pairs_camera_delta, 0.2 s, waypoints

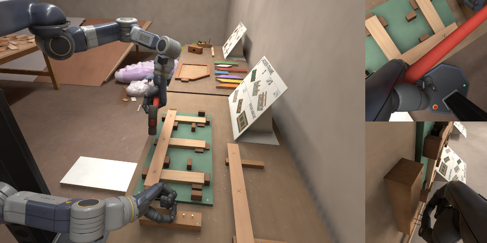R -12 247 579, 86 47 19, 10 -54 83, 0, tips 17 40 106, 19 51 108, 6 44 68, -10 41 60, -21 40 54. L -149 -44 767, -81 57 11, -58 -79 -19, 0, tips 35 -65 102, 21 -42 64, 6 -40 64, -10 -37 60, -22 -34 57. Base. Camera 573, 3 -84 -55

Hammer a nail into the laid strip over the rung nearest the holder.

R: position x=+0 y=+0 z=+0 thumb thumb_x=+0 thumb_y=+3 thumb_z=-1 index index_x=+0 index_y=-3 index_z=-1 middle middle_x=+0 middle_y=+0 middle_z=+1 ring ring_x=+0 ring_y=+0 ring_z=+0 little little_x=+0 little_y=+0 little_z=+0 | L: position x=+0 y=-1 z=-1 rotation rx=-1.0 ry=+0.2 rz=-0.4 thumb thumb_x=+0 thumb_y=-1 thumb_z=+0 index index_x=+0 index_y=-1 index_z=-4 middle middle_x=+0 middle_y=-2 middle_z=-2 ring ring_x=-1 ring_y=-7 ring_z=-7 little little_x=+0 little_y=-7 little_z=-9 | base forward=+0 left=+0 turn_left=+0.0
